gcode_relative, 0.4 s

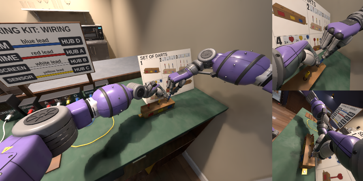R 445 -369 112, 5 16 -99, 31 94 16, 0, tips 16 36 125, 17 52 126, 6 45 63, -10 43 56. L 454 -359 77, -46 -67 -58, -83 56 0, 0, tips 12 -44 124, 17 -51 125, 6 -44 67, -10 -41 60. Base. Head -24 38. Camera 170 -34 429, 72 -32 -62, -41 -91 0

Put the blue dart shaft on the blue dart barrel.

T1 G91 G1 X1.5 Y-1.5 Z-1.7
